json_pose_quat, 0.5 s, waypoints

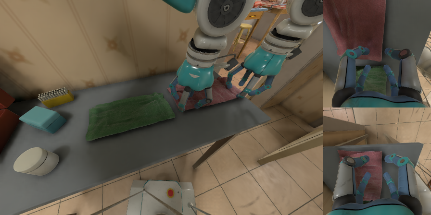R 438 -250 841, 5 3 -100, -89 46 -3, 50, tips 0 -32 123, 31 0 123, 0 32 123, -31 0 123. L 378 -65 840, 5 2 -100, -47 -88 -5, 50, tips 0 32 123, 32 0 123, 0 -32 123, -31 0 123. Base. Head 2 50. Camera 154 3 1074, 64 2 -77, 3 -100 0
{"right": {"position": [0.438, -0.250, 0.841], "rotation": [0.027, -0.519, 0.854, -0.001], "gripper": 0.050, "thumb": [0.000, -0.032, 0.123], "index": [0.031, 0.000, 0.123], "middle": [0.000, 0.032, 0.123], "ring": [-0.031, 0.000, 0.123]}, "left": {"position": [0.378, -0.065, 0.840], "rotation": [0.018, -0.969, 0.243, -0.023], "gripper": 0.050, "thumb": [0.000, 0.032, 0.123], "index": [0.032, 0.000, 0.123], "middle": [0.000, -0.032, 0.123], "ring": [-0.031, 0.000, 0.123]}, "base": [0.000, 0.000, 0.000], "head": [0.034, 0.874]}

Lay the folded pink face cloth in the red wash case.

{"right": {"position": [0.436, -0.253, 0.817], "index": [0.032, 0.000, 0.124], "ring": [-0.032, 0.000, 0.123]}, "left": {"position": [0.380, -0.078, 0.819], "rotation": [0.018, -0.969, 0.244, -0.023]}}
